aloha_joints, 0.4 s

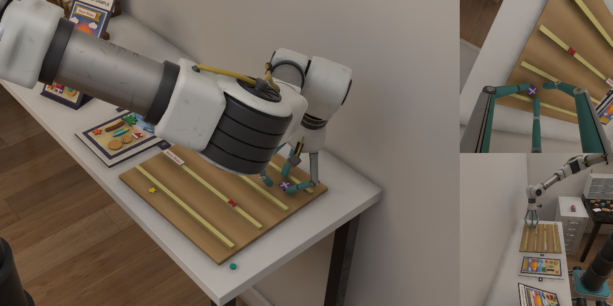R joints 59 40 -87 81 83 -60 -59, 582 -192 29, -3 29 -96, -10 95 29, 33, tips 0 -23 200, 20 11 200, -20 12 199. Torso joints 531. Base. Camera -70 -912 925, 45 62 -65, 81 -59 0
[1.030, 0.706, -1.518, 1.415, 1.456, -1.053, -1.022, 0.19, 0.000, -0.023, 0.200, 0.020, 0.011, 0.200, -0.020, 0.012, 0.199, 0.531, 0.000, 0.000, 0.000]

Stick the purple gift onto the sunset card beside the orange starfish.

[1.074, 0.715, -1.552, 1.466, 1.428, -1.086, -1.013, 0.19, 0.000, -0.023, 0.200, 0.020, 0.011, 0.200, -0.020, 0.012, 0.200, 0.531, 0.000, 0.000, 0.000]
